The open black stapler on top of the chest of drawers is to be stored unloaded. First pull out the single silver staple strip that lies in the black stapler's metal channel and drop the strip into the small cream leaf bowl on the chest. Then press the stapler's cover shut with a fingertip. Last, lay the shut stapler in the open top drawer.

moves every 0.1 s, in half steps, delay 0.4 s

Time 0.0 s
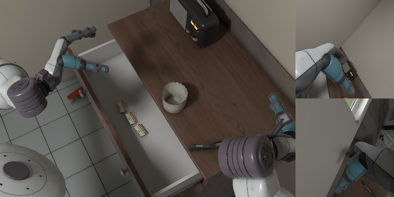C560 R581691347530540587577543454119t521486652i530630654m506630655e566730230 L453711416590528532532506405119t521513652i530370654m506370654e329754426

hold
Li499500500m500502500
Li497500500m500524498
Li494500500m500554482
Li493500499m502567454
Lm503549448
Lm502521463
Lm501505485
Lm500502492
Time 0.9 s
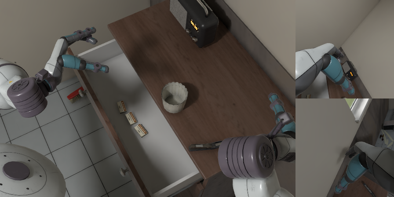C560 R581691347530540587577543454119t521486652i530630654m506630655e566730230 L453711416590528532532506405095t521514652i524372653m506424635e329754426

Li499501500m500501494
L506506497502504501500t500497501i499504500
L516514493502508504500t500493501i500507500
L529524490502516508500t500490501i500507499
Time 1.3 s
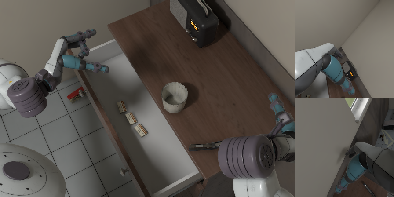C560 R581691347530540587577543454119t521486652i530630654m506630655e566730230 L453711416590528532532506405083t521514652i522375654m508446598e329754426

L542534483505522512500t500489501i500507499
L551540481506528513500t500490500i500507499e498522499
L554542479506530513500t500490500i500508500e497526501
L554544479508532514500t500489500i500510500e503526499
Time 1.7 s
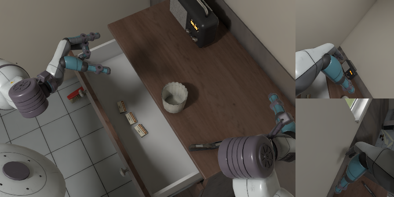C560 R581691347530540587577543454119t521486652i530630654m506630655e566730230 L457714414591531527525508404071t522507653i522384655m508446593e330756426

L555544477508534514500t500489500i500511500e503526499
L556542480508534514500t500489500i500511500e507522500
L554542479506532513500t500490500i500511500e512518500
L554542479506532513500t500490500i501511500
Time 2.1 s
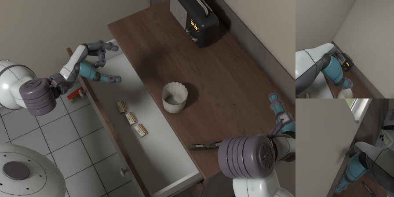C560 R581691347530540587577543454119t521486652i530630654m506630655e566730230 L468723409591540509503515401054t522494653i522394655m508446593e331761426

L554542479507532516500t500491500i501511500
L556542480507532516500t500490500i501511500
L557542478506532513500t500490500i501511500e527504505
L557542478506532513500t500490500i501505500e529498506
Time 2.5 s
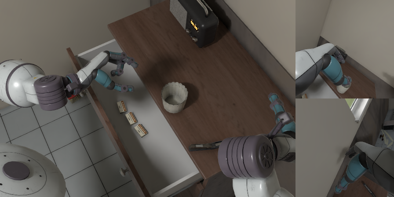C560 R581691347530540587577543454119t521486652i530630654m506630655e566730230 L480733404586550490478519404034t522481653i522408655m508446593e334764427

L555542477507532516500t500489500i501505500
L557542478507532516500t500498499i500504499
L559542479506532513500t501490497i502514497m500500497
L560544477506532513500t500499500i500501500m500499500e549492503
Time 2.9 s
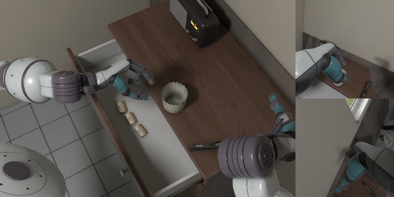C560 R581691347530540587577543454119t521486652i530630654m506630655e566730230 L492743398575560474454520413016t522470654i523420655m508446593e341765428

L558544476508532514500t500498501
L559544475508532514500t499500502
L561546476507532516500t500494498i500506498m500500499
L563548477507532516500t500499500i500499501m500501500
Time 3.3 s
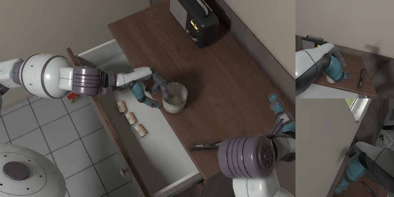C560 R581691347530540587577543454119t521486652i530630654m506630655e566730230 L504753393560570461433517428003t522461652i525429653m508446591e351763429

L561548476506530513500i500498501
L559550475506530513500m500500501e578500490
L558550476508530514500
L555550477508530514500
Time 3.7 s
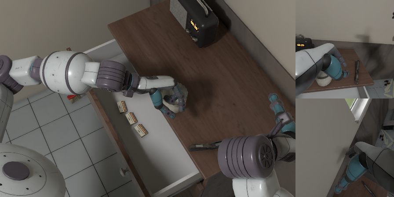C560 R581691347530540587577543454119t521486652i530630654m506630655e566730230 L517763388540578453416512448001t522458652i524428654m508446592e366762429

L550548478506528513500
L540538484506522510500
L528528489505514508500
L516516493502508504500
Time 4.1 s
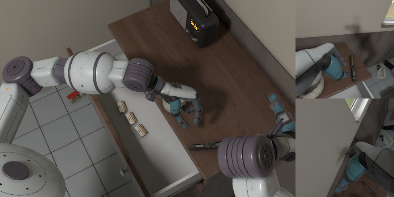C560 R581691347530540587577543453119t521486652i530630654m506630655e566730230 L529774382520584450405504469006t522461654i524423655m508446593e384763427

L505506496
L501500498
hold
hold
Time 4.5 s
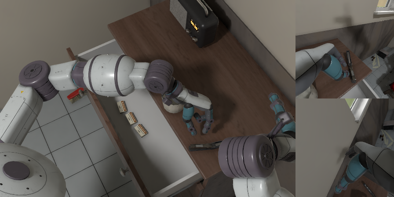C560 R581691347530540587577543454119t521486652i530630654m506630655e566730230 L535781380508586450402498482007t522461654i524423655m508446593e395764423

L497508489
L493520473500502500500e499500502
L493526465e497506501
L492524470
L496522479
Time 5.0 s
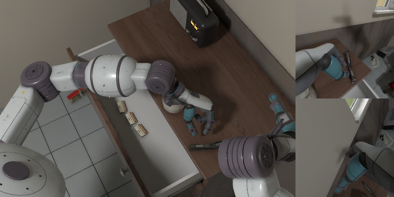C560 R581691347530540587577543454119t521486652i530630654m506630655e566730230 L535781379508586450402499482007t522461654i524423655m508446593e395765423

L497518489
L499516495500502500500
L499516497
L501516498
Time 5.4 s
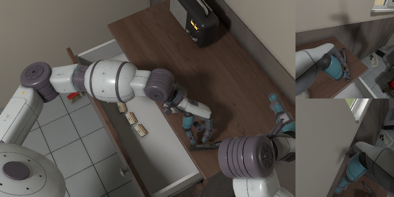C560 R581691347530540587577543454119t521486652i530630654m506630655e566730230 L533787373508586450402499483007t522461654i524423655m508446593e394767424

L500516500t499499500
L500514500
Li499500500
hold
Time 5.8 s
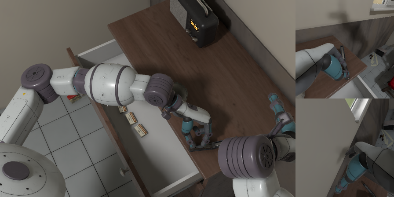C560 R581691347530540587577543454119t521486652i530630654m506630655e566730230 L533790372507586450401499483006t522461653i524423655m508446593e394769423

Lt498500499
Lt499498499i500501499
Lt499495500i500505500
hold
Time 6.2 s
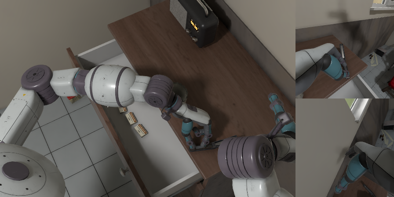C560 R580691347530540587577543454119t521486652i530630654m506630655e566730230 L533791371507586450401499484006t522461653i524423655m508446593e394769423

Li500505500
Lt500494500i501507500
Lt499494499i501507499
Lt499493499i501507499
Lt499493499
Lt498499499i500501500
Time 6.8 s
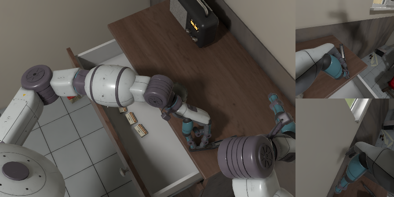C560 R580691347530540587577543454119t521486652i530630654m506630655e566730230 L533791371507586450401499484001t522458654i524427655m508446593e394770423

Lt499493498i501506498m500500498
Lt499487495i502513495m500501496
Lt500482493i503517493
Lm500500496
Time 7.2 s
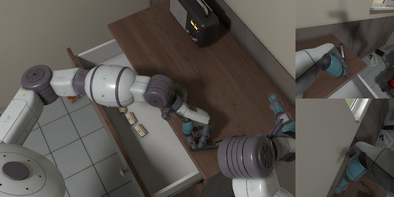C560 R580691347530540587577543454119t521486652i530630654m506630655e566730230 L533791372507586450401499484000t523453654i525433655m508446593e394769423

L502498501m500500496
L502486501m500500496
L502474501m500500496
L499470502
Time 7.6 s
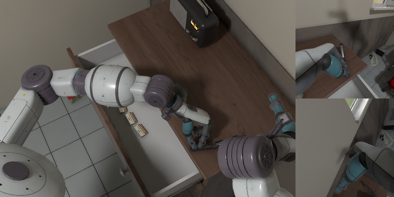C560 R580691347530540587577543454119t521486652i530630654m506630655e566730230 L533791372507586450401499483000t523454653i525434655m508446590e394770423

L500472512t501485495i502515494m501500496
L502474524t502490497i502509497m501500496e501478503
L502480532t501492498i501507498
L503484534m500499497
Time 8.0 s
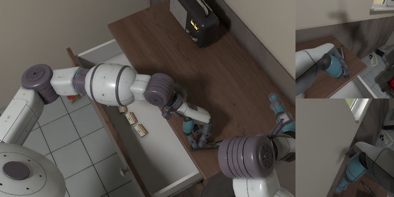C560 R581691347530540587577543454119t521486652i530630654m506630655e566730230 L533787372507586450401499483000t521454653i525433655m508446584e394767423

L501490526i501508497
Lm500498499
hold
hold
